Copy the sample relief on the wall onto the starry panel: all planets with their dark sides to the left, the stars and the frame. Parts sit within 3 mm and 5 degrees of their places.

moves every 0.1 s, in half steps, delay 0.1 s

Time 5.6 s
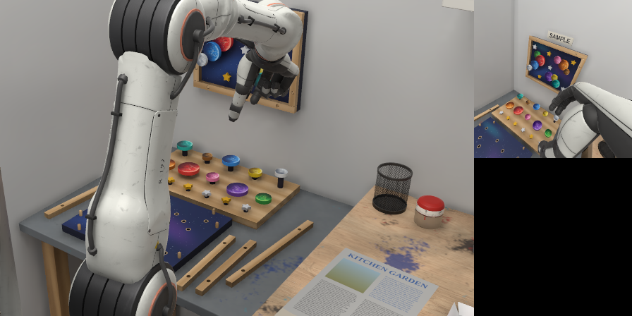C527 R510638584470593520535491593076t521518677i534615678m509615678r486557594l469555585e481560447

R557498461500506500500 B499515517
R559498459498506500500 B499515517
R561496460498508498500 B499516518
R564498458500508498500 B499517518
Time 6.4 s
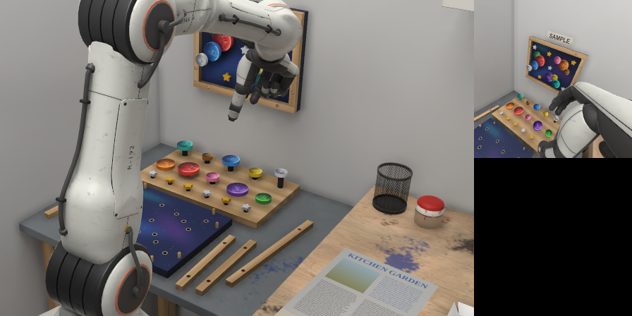C527 R510638584470593520536491593076t521518677i534615678m509615678r486557594l469555585e470558453

R566498457500508498500 B499517519
R565498456500508498500 B499517519
R563500457498508500500 B499517519
R564498458498508500500 B499517518
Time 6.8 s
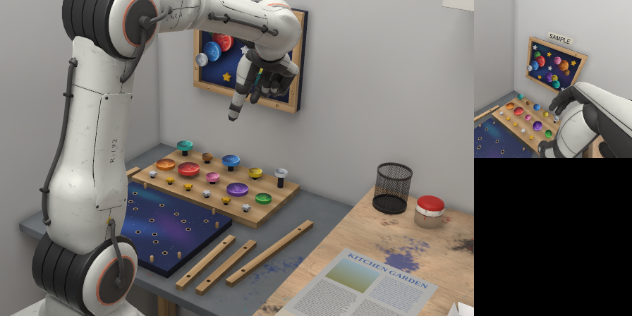C527 R510638585471593520535491593076t521518677i534615678m509615678r486557594l469555585e465558456

R564498459498506500500 B499516518
R561498460500506500500 B498516518
R560498460500506500500 B498516518
R556498461498506498500 B499515517
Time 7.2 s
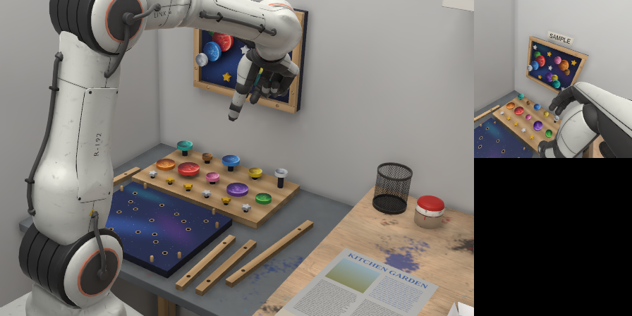C527 R510638584470593520535491593076t521518677i534615678m509615678r486557594l469555585e458558462

R555500464498508498500 B499514516
R553500466500506500500 B499514515
R549498466500506500500 B499513514
R547498469500506500500 B499512514
